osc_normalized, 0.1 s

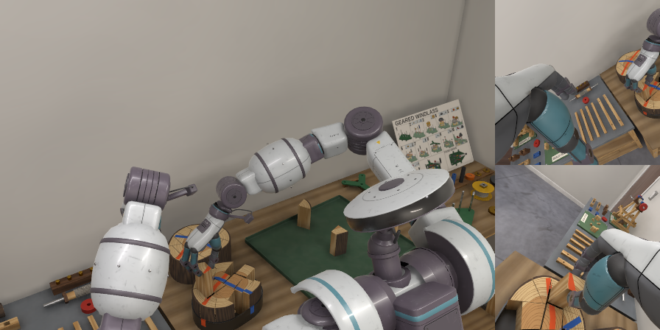R 595 253 208, 0 2 -100, -4 100 2, 26, tips 21 33 153, 30 79 154, 6 81 154. L 433 476 516, 0 0 -100, -100 0 0, 119, tips 21 14 152, 30 -130 154, 6 -130 154. Base. Camera -607 812 1368, 73 -44 -52, -52 -85 -1

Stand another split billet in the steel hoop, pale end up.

[-0.001, -0.004, -0.008, 0.008, -0.001, -0.002, 0.80, 0.000, 0.000, 0.000, 0.000, 0.000, 0.000, 0.000, 0.000, 0.000, 0.000, 0.000, 0.000, 0.000, 0.000, 0.000, -1.00, 0.000, 0.000, 0.000, 0.000, 0.000, 0.000, 0.000, 0.000, 0.000, 0.000, 0.000, 0.000]
